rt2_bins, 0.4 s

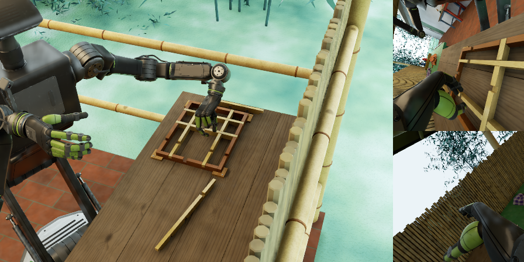R 449 -25 1297, 49 86 -11, 87 -47 15, 96, tips 15 -12 123, 21 106 124, 4 106 125, -13 107 122, -28 104 102. L 307 530 847, 43 -8 -90, 12 99 -3, 25, tips 15 -27 124, 24 -67 125, 7 -67 125, -9 -40 65, -21 -39 59. Base. Camera 1230 -379 1998, -55 50 -66, 69 72 -3

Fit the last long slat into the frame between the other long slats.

0 129 128 128 128 128 128 0 128 128 128 128 128 128 128 128 128 128 128 128 128 128 128 170 64 133 130 128 58 187 128 128 128 128 128 128 128 128 128 128 128 128 128 128 128 128 128 128
